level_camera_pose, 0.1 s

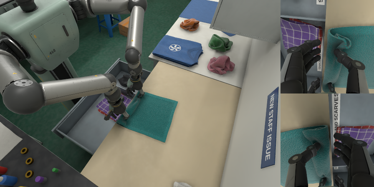R -150 787 412, 1 100 3, -87 -1 50, 33, tips 0 -26 144, 23 24 147, 0 24 147, -23 24 147. L -66 782 561, -6 100 1, 87 5 -48, 32, tips 0 26 146, 23 -24 147, 0 -24 147, -23 -24 147. Base. Camera 1592, -4 81 59, 100 4 0
R462697353501600503413499550033t500500500i500500500m500500500r500500500 L484695390494600501587505452032t500500500i500500500m500500500r500500500 B500500500

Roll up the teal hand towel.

R461697354500600503413499550030t500503501 L482697392493600502587507452026t500495499i500501500r500499501
